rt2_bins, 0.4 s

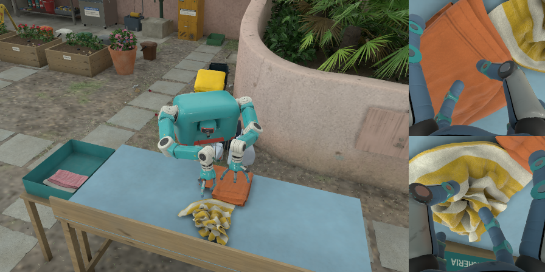R 626 -188 943, 12 8 -99, 71 69 14, 33, tips 0 -35 123, 75 0 122, 0 12 123, -75 0 122. L 600 -24 941, 14 -3 -99, 89 -43 14, 29, tips 0 9 123, 75 0 121, 0 -33 123, -75 0 122. Base. Camera 1813 -657 2095, -79 28 -54, 31 95 5

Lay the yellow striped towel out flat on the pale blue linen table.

0 127 100 125 127 130 126 166 128 132 128 145 128 117 128 142 128 111 128 117 128 128 128 128 128 128 198 128 128 128 128 128 128 128 128 128 128 128 128 129 128 128
